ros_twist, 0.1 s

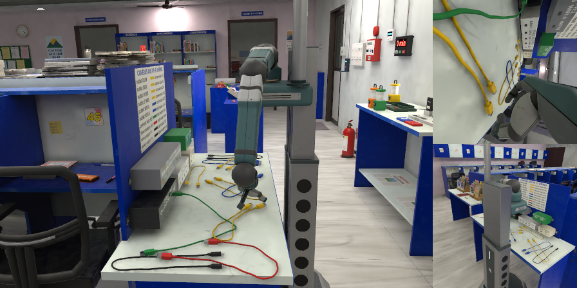R 93 357 38, -60 -43 -67, 58 -81 0, 16, tips 17 25 106, 17 69 108, 6 44 74. Base. Camera 126 1570 546, 9 -97 -24, -100 -9 -3

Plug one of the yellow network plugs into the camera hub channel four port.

twist: {linear: {x: -0.015, y: 0.004, z: -0.087}, angular: {x: 0.00, y: 0.00, z: 0.00}}
gripper: {position: 0.011}
thumb: {thumb_x: 0.003, thumb_y: 0.017, thumb_z: -0.005}
index: {index_x: 0.004, index_y: -0.018, index_z: -0.006}
middle: {middle_x: 0.000, middle_y: 0.000, middle_z: 0.000}
cmd_vel: {linear: {x: 0.000, y: 0.000}, angular: {z: 0.00}}
